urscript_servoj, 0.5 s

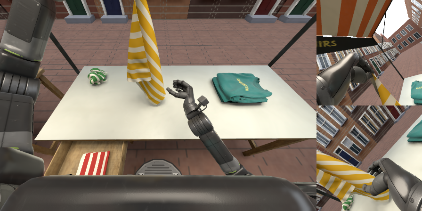R joints 3 22 -30 134 -20 -45 125, 442 -67 1084, 62 78 -7, 79 -62 -1, 41, tips 15 19 124, 21 75 126, 4 75 125, -12 75 121, -28 77 109. L joints 84 38 -46 85 119 -39 -29, 553 70 1411, 37 -78 -50, -22 45 -87, 0, tips 12 -42 124, 21 -47 124, 2 -48 126, -13 -47 122, -27 -49 109. Torso joints 363. Base. Head 0 54. Camera 67 1 1445, 58 0 -81, 0 -100 0
servoj([0.0551, 0.3919, -0.5251, 2.3302, -0.3513, -0.7884, 2.1786]) # right
rq_move(147) # right
set_thumb([0.015, 0.019, 0.124]) # right
set_index([0.021, 0.075, 0.126]) # right
set_middle([0.004, 0.075, 0.125]) # right
set_ring([-0.012, 0.075, 0.121]) # right
set_little([-0.028, 0.077, 0.109]) # right
servoj([1.4701, 0.6627, -0.7990, 1.4750, 2.0687, -0.6775, -0.5137]) # left
rq_move(255) # left
set_thumb([0.012, -0.042, 0.124]) # left
set_index([0.021, -0.047, 0.124]) # left
set_middle([0.002, -0.048, 0.126]) # left
set_ring([-0.013, -0.047, 0.122]) # left
set_little([-0.027, -0.049, 0.109]) # left
set_torso([0.363])
set_base([0.000, 0.000, 0.0000])
set_head([0.0010, 0.9418])

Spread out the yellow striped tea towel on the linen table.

servoj([0.0567, 0.3691, -0.5364, 2.3143, -0.3665, -0.7709, 2.1768]) # right
rq_move(146) # right
set_ring([-0.013, 0.074, 0.122]) # right
set_little([-0.027, 0.077, 0.109]) # right
servoj([1.4838, 0.4782, -0.6628, 1.1132, 2.2793, -1.0546, -0.8263]) # left
set_thumb([0.019, -0.072, 0.109]) # left
set_index([0.019, -0.031, 0.117]) # left
set_middle([0.005, -0.037, 0.120]) # left
set_little([-0.028, -0.049, 0.109]) # left
set_base([0.000, 0.000, -0.0002])
set_head([-0.0008, 0.9413])
